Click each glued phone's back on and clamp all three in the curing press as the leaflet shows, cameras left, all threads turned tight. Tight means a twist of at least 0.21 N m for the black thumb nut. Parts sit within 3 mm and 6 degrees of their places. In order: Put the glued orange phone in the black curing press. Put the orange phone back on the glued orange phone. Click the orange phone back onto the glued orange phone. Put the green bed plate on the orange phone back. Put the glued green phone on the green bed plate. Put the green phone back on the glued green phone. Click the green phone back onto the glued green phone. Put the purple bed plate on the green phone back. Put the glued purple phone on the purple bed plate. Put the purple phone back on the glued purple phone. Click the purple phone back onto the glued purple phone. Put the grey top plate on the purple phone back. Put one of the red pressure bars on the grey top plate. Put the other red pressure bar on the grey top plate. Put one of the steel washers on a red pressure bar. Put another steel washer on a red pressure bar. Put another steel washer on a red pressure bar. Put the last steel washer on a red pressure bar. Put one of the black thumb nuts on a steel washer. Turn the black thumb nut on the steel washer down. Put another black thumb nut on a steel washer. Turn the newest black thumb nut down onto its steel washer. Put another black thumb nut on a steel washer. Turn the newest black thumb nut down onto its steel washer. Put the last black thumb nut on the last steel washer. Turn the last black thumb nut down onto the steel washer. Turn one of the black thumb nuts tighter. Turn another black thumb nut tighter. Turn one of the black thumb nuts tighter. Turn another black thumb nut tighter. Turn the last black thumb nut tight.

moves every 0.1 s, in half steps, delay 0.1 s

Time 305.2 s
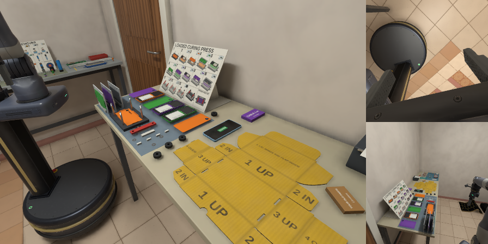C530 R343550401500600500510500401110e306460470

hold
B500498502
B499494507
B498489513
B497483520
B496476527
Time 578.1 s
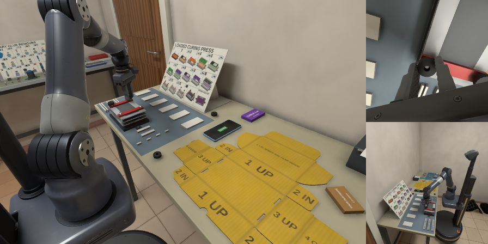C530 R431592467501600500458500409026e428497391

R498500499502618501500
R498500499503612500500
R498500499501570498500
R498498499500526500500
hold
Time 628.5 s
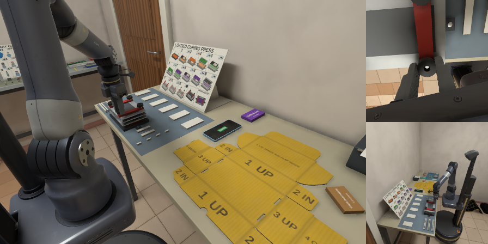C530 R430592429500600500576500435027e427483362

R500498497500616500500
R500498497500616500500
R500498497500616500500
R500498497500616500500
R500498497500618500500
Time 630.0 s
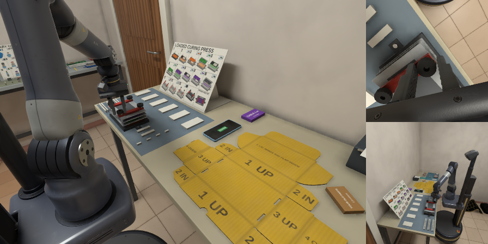C530 R430592428500600500404500473033e427483361

R501500498500490500500
R501500498500450500500
R501500498500408500500
R501498498500388500500
R501498498500384500500
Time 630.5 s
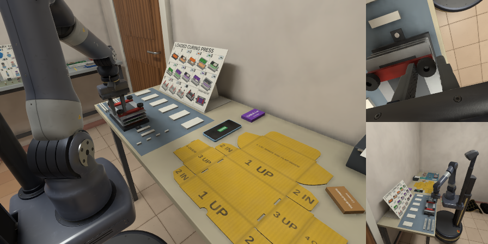C530 R430592428500600500426501433033e427483361

R501498498500384500500
R501500498500384500500
R501500498500384500500
R501498498500382500500
R501498498500384500500
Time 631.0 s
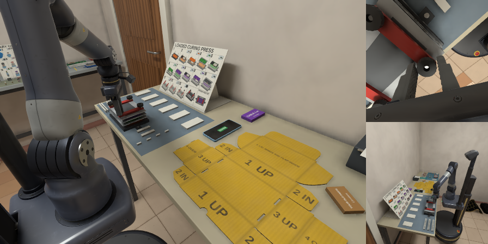C530 R430592429501600500514500401033e427483361

R501498498500386500500
R501500498500384500500
R501500498500382500500
R501500498500384500500
R501498498500384500500
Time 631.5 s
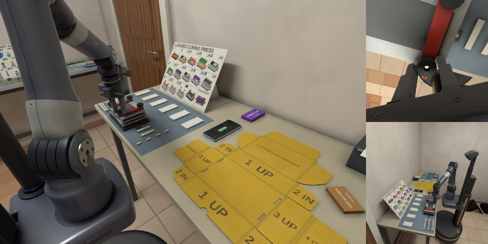C530 R430592429500600500597500478033e427483361

R500498497500384500500
R500498497500382500500
R501500498500384500500
R501500498500384500500
R501500498500384500500
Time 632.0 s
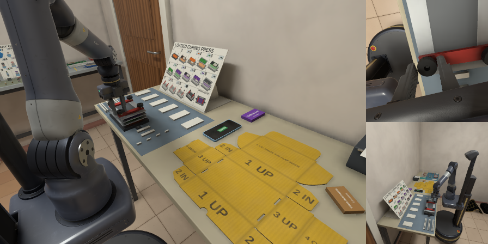C530 R430592429500600500565500576033e427483361

R501498498500386500500
R500498500500384500500
R500498500501384498500
R501500498501384498500
R500500497500384500500
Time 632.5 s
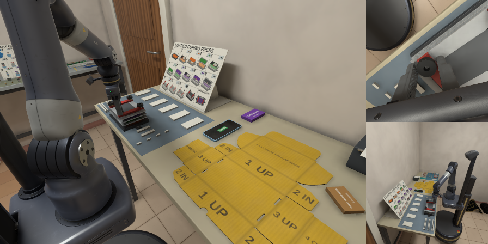C530 R430592429501600500463500593033e427483362

R500498497500386500500
R501498498500392500493
R501498498500434500500
R501500498500476500500
R501500498500496500493
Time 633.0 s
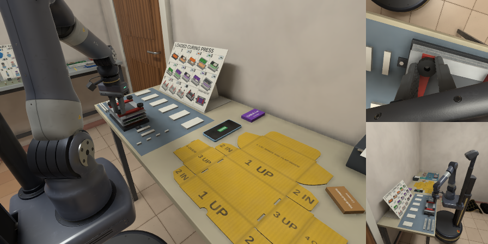C530 R430592429501600500406501535027e427483361

hold
hold
R501500498500508500500
R501500498500548500500
R501500498500592500500
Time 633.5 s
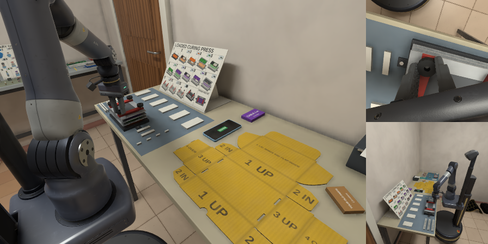C530 R430592429501600500409501541026e427483361

R501500498500610500500
R501500498500616500500
R501500498500616500500
R501500498500616500500
R501500498500614500500
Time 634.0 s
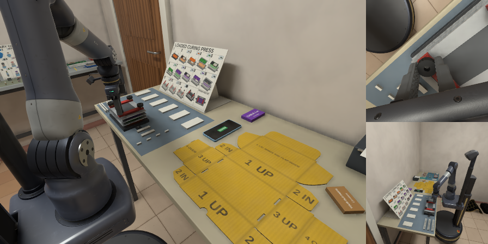C530 R430592429501600500489500599026e427483362

R501500498500616500500
R501500498500618500500
R503500497500618500500
R503500497500614500500
R503500497500616500500
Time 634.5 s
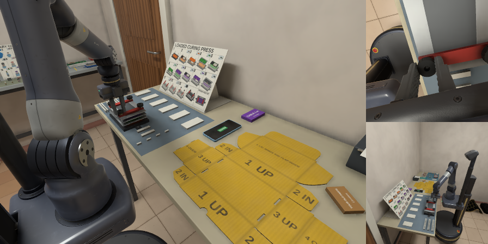C530 R430592429500600500583500556026e427483362

R503500497500618500500
R501500496500616500500
R501500496500614500500
R501500496500614500500
R501500496500616500500
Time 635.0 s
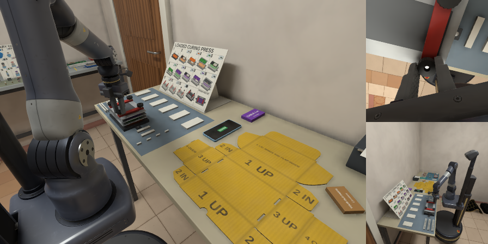C530 R430592429500600500588500453026e427483362

R500500497500618500500
R500500497500616500500
R500500497500618500500
R500500497500614500500
R500500497500614500500
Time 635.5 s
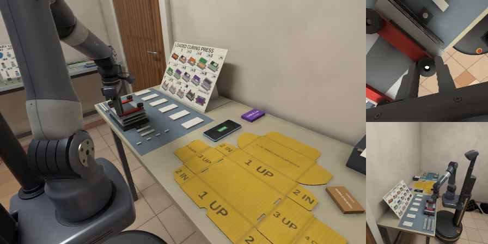C530 R430592429500600501499501400026e427483361

R500500497500614500500
R500500497500616500500
R500500497500618500500
R500500497500610500500
R500500497500568500500
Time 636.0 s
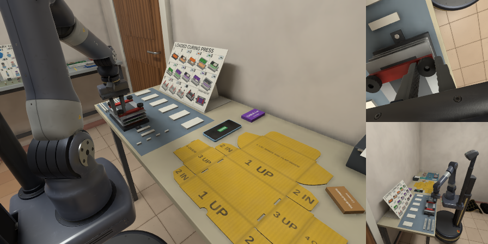C530 R430592429501600501411501454026e427483361

R500500497500524500500
hold
hold
R500500497500498500510
R500500497500498500507
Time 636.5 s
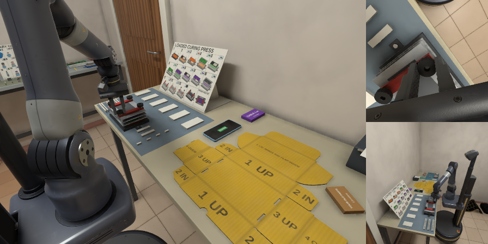C530 R430592429501600500404501473026e427483361

hold
hold
R501498498500492500500
R501498498500452500500
R501498498500408500500
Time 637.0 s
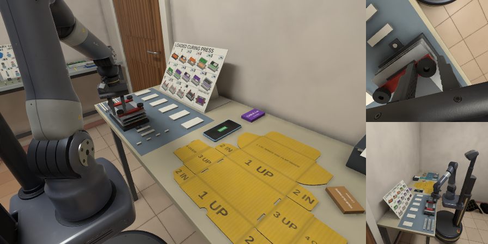C530 R430592428501600500405501470033e427483361

R501498498500386500500
R501500498500384500500
R501500498500384500500
R501500498500386500500
R501498498500384500500
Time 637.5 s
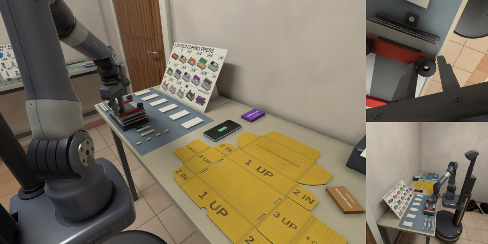C530 R430592428501600500472501404033e427483361

R501498498499384502500
R501498498499382502500
R501500498500384500500
R501500498500384500500
R501498498500392500493
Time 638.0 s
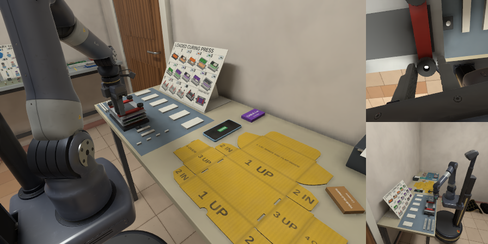C530 R430592428500600500580500440033e427483362

R501498498500434500500
R501498498500474500500
R501500498500496500493
hold
hold
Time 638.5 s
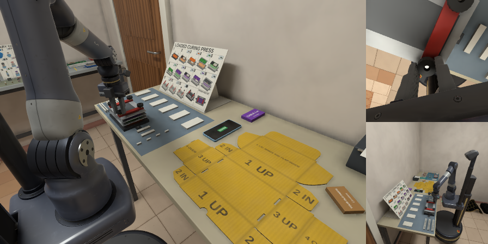C530 R430592429500600500597500476026e427483362

R501500498500508500500
R501500498500548500500
R501500498500592500500
R501500498500612500500
R501500498500616500500
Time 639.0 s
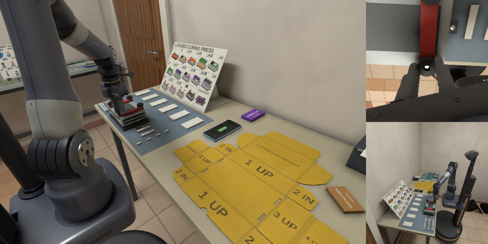C530 R430592429500600500577500436026e427483362

R501500498500618500500
R500500497500618500500
R500500497500618500500
R500500497500616500500
R500500497500616500500
